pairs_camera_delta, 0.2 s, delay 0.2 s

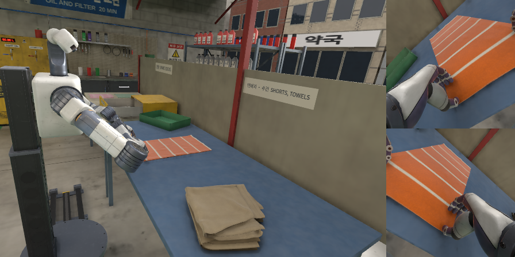R -317 159 1252, -9 93 35, 84 -12 53, 41, tips 15 19 124, 21 75 125, 4 76 125, -13 76 122, -28 78 109. L -433 88 1449, -4 96 27, -90 8 -43, 42, tips 15 -19 124, 21 -75 125, 4 -75 125, -13 -76 122, -28 -78 109. Base. Camera 580, 8 -95 -30

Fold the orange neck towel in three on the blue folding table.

R: position x=-1 y=+5 z=+2 grip=+1 thumb thumb_x=+0 thumb_y=+0 thumb_z=+0 index index_x=+0 index_y=+0 index_z=+0 middle middle_x=+0 middle_y=+0 middle_z=+0 ring ring_x=+0 ring_y=+0 ring_z=+0 little little_x=+0 little_y=+0 little_z=+0 | L: position x=+0 y=+6 z=+1 grip=+1 thumb thumb_x=+0 thumb_y=+0 thumb_z=+0 index index_x=+0 index_y=+0 index_z=+0 middle middle_x=+0 middle_y=+0 middle_z=+0 ring ring_x=+0 ring_y=+0 ring_z=+0 little little_x=+0 little_y=+0 little_z=+0 | base forward=+0 left=+0 turn_left=+0.0
